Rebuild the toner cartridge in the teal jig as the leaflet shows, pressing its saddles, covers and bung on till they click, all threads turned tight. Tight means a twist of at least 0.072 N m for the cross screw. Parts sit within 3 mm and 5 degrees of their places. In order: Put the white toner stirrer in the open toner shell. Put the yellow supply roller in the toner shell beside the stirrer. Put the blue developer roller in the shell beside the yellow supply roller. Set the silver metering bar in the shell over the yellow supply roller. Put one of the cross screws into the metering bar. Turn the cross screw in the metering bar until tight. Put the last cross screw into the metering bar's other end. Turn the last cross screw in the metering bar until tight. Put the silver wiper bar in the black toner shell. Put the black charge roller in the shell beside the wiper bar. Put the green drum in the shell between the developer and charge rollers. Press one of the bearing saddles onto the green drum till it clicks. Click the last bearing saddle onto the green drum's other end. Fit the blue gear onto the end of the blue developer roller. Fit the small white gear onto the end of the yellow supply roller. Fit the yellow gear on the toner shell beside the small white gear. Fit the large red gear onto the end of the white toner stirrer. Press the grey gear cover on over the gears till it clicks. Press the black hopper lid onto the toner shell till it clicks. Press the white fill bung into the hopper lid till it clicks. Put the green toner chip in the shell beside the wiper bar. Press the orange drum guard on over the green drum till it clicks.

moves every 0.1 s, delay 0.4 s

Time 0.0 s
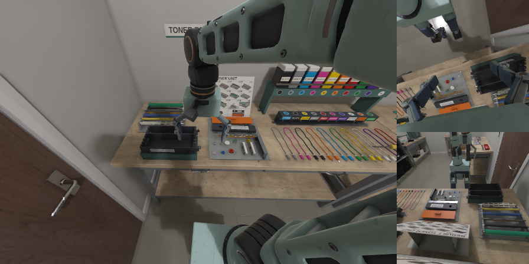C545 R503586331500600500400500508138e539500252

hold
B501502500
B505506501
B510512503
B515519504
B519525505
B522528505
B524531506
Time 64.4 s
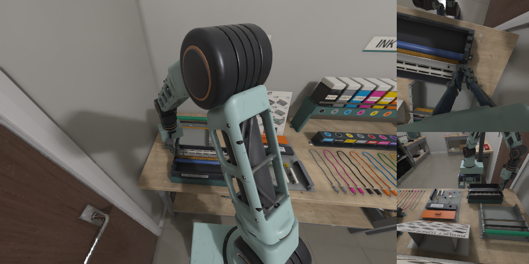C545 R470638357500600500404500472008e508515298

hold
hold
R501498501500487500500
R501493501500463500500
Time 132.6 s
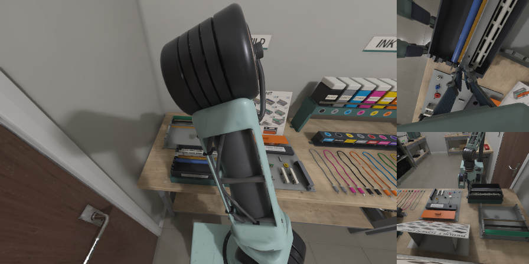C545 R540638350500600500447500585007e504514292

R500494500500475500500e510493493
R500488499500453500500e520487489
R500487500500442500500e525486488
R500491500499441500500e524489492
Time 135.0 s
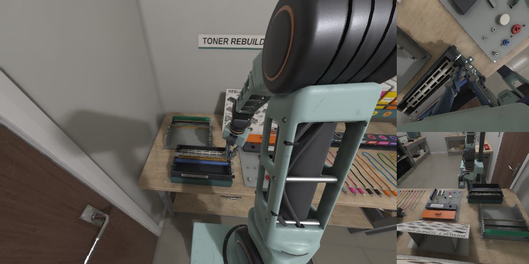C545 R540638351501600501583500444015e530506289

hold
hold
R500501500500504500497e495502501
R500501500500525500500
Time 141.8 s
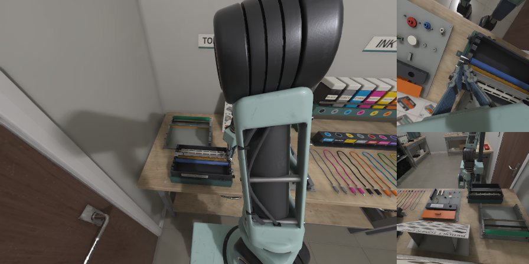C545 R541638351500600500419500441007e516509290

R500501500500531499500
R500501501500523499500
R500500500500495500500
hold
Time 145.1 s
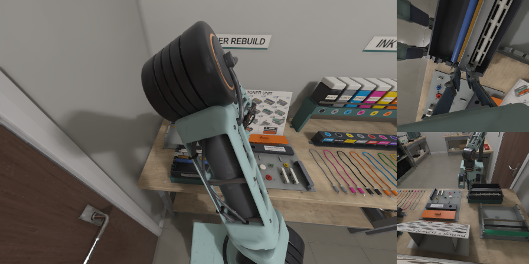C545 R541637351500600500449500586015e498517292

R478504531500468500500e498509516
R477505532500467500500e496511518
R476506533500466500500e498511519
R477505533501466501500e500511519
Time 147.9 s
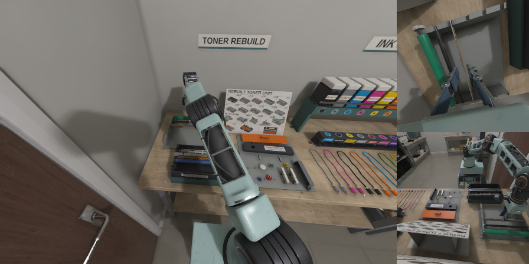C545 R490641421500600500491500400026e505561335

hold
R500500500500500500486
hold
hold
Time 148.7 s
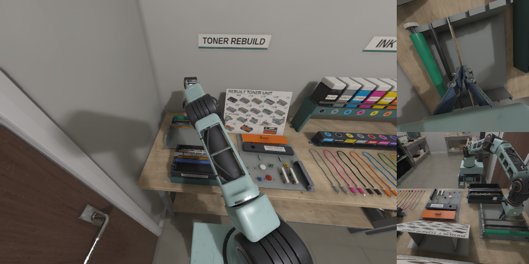C545 R490646421499600501491500400003e504561335

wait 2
Re504499502
Re508498503
Re511497504
hold
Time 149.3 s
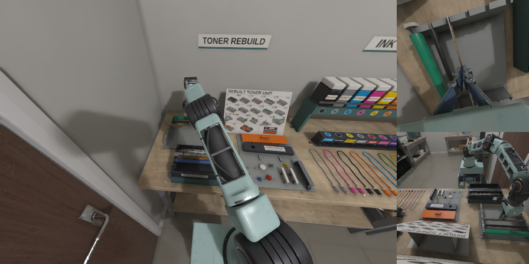C545 R490646421499600500492500400002e504561335

R500492500e510495503
R499480500
R501470498
R501469493
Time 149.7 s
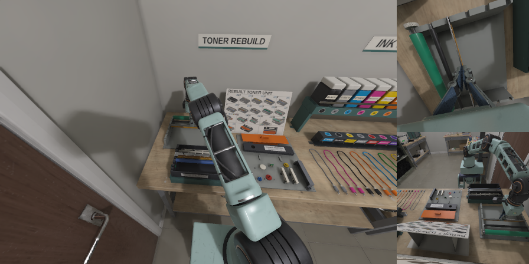C545 R490646421499600500492500400002e507560336

R503476484
R506484473
R509489461499500499500
R510491454
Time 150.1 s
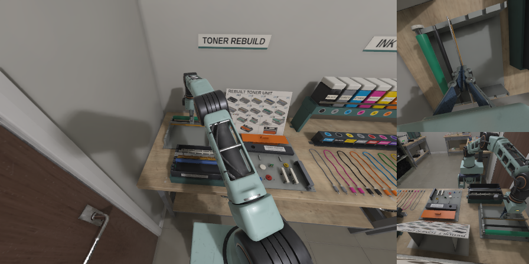C545 R490639420499600501491501400002e510556335

R511492449
R511492448499500499500
R512492448
R512492448498499498500
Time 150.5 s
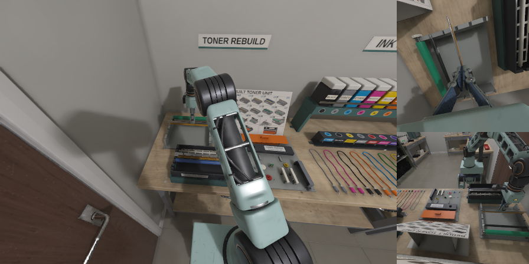C545 R492631410499600501491501400002e510539326

R512493449
R511493449
R511493448499500499500
R511492449
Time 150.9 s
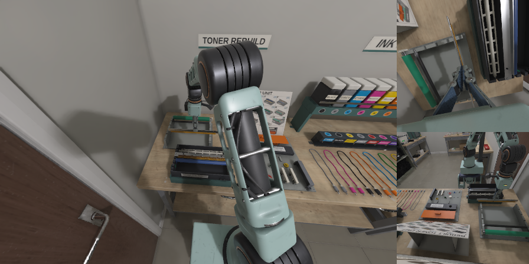C545 R497628388500600501492501400002e513521309

R511492449
R511492449498500499500
R510493450498500498500
R509494453
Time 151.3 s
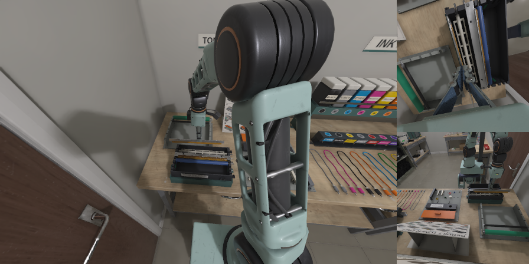C545 R502625365502600501492501400002e519509292

R508501463
R506509473
R503516484
R501520493
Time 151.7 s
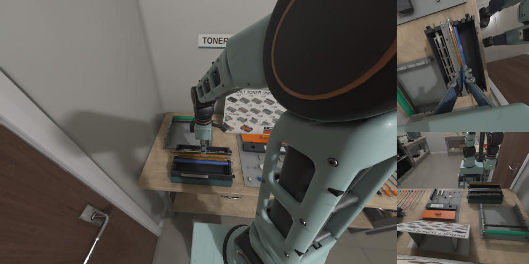C545 R506621343503600500493501400002e527502274

R501515498
R500506500
hold
hold
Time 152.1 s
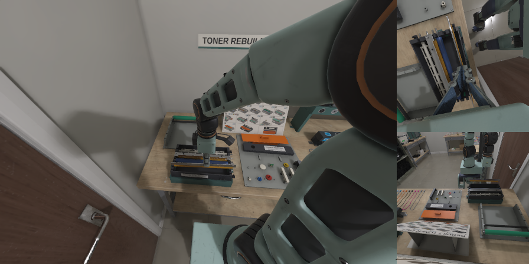C545 R509625331504600500492500400002e531501266

R500500500
R500502500
R499504500501500500500
R498504500501501500500
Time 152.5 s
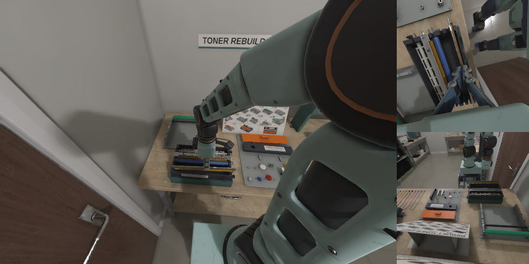C545 R509629330504600499492499400002e530501269

R497505500
R497505501
R498505501501500501500
R498505500
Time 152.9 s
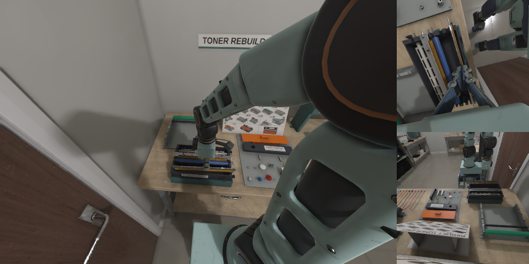C545 R509630330504600500492500400002e529501269

R499505500
R499505501
R499505501
R500505500500500501500
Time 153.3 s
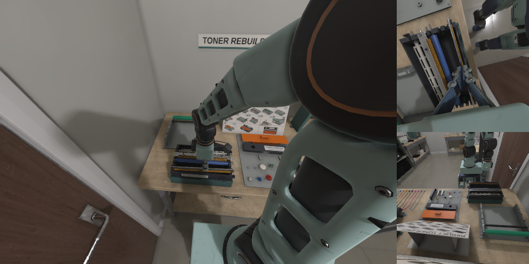C545 R508632330503600500492501400002e528502270

R501506499
R501507499500500502500
R501507500500500503500
R502506500500500503500
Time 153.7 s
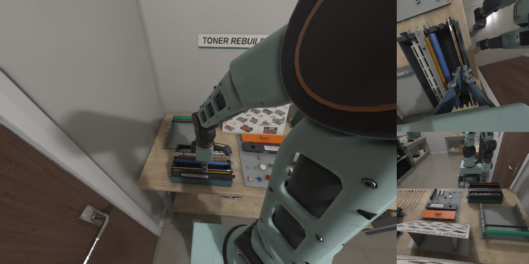C545 R507634330503600501492501400002e527502272

R502506500500500503500
R500500500500500500500
hold
hold
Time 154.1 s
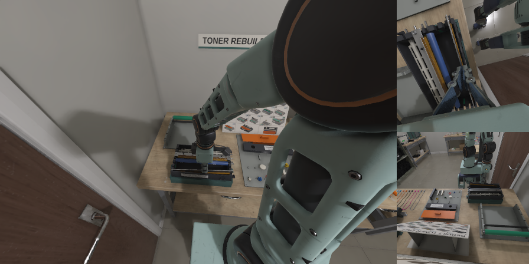C545 R507636331502600501492501400002e527502274

hold
hold
hold
R502501499500500500500
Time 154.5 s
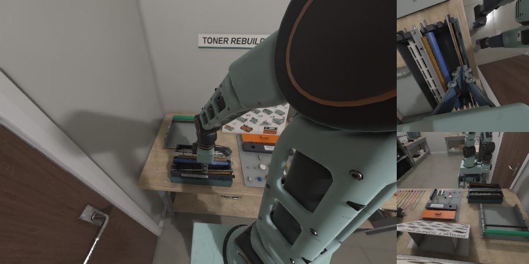C545 R507636330500600501492501400002e527502273

R503502498500500501500
R503502499
hold
R502502500
R501502500499500500500
hold
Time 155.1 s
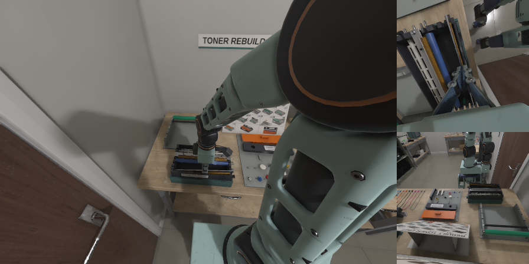C545 R508637330500600502492502400002e527502273

hold
R501502500
hold
R500502500
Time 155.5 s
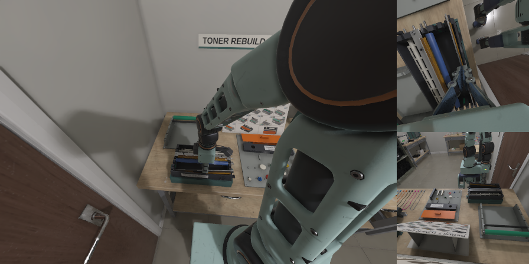C545 R508637330500600501492501400002e527502273

hold
R499502500
hold
hold
R499502499
hold
R500502498
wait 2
R501502498
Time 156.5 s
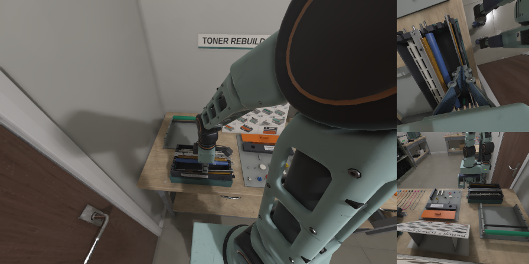C545 R508637330500600501492501400002e527502274

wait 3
R502502498
R502502499
R502502500
hold
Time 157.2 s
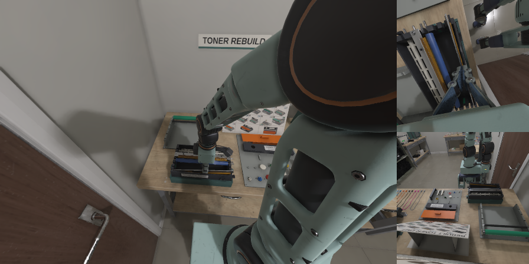C545 R508637330500600501492501400002e528502273

R501502501
hold
hold
R500502501
hold
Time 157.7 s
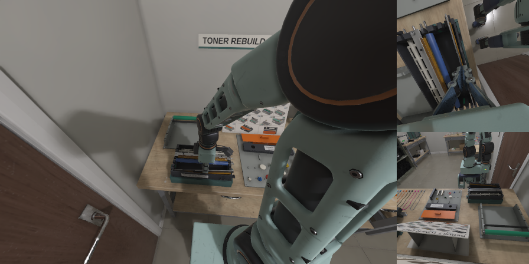C545 R508637330500600501492501400002e528502273

R499502501
hold
R498502500
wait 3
R498502499
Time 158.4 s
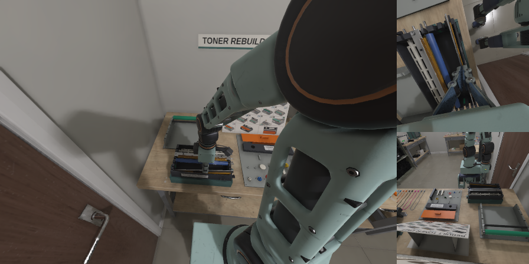C545 R508637331500600500492500400002e527502274

R499502498
hold
R500502498
R501502498
hold
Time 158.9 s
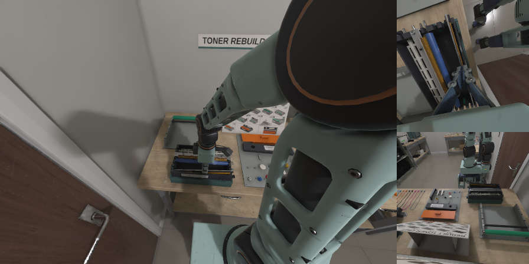C545 R508637330500600501492501400002e527502274

hold
R502502498
R503502498
R503502499
R503502500
R502502501
R501502502
hold
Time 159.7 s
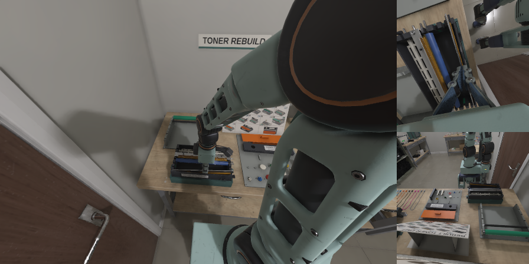C545 R508637330500600501492501400002e528502273

hold
hold
R499502502
hold
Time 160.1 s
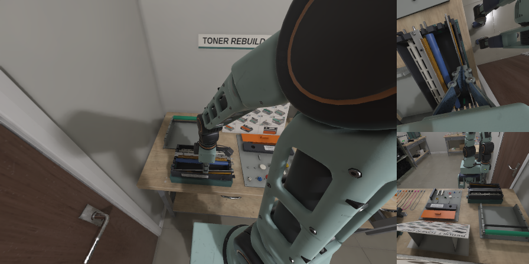C545 R508637331500600500492500400002e527502274

R498502502
R497502501
R496502501
R497502500
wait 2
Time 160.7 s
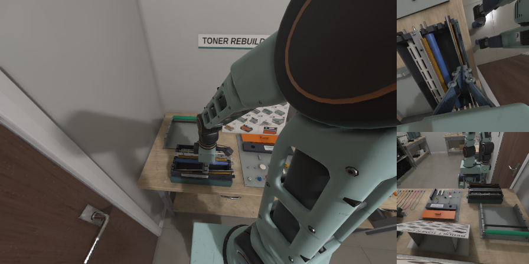C545 R508637331500600500492500400002e527502274

R499501499
R499501498
R500501497
R501501497
R502501497
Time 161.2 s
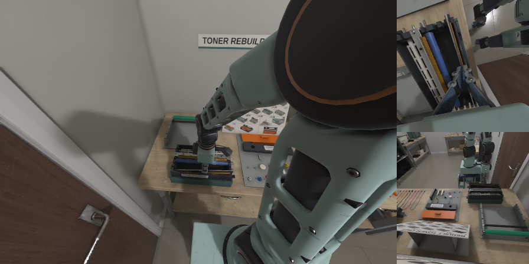C545 R507637331500600501492501400002e527502274

hold
R502501498
hold
hold
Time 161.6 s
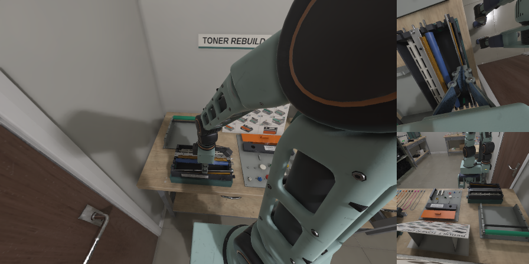C545 R508637330500600501492501400002e527502273

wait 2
R500499500
R499498500
R498499501
R497501501
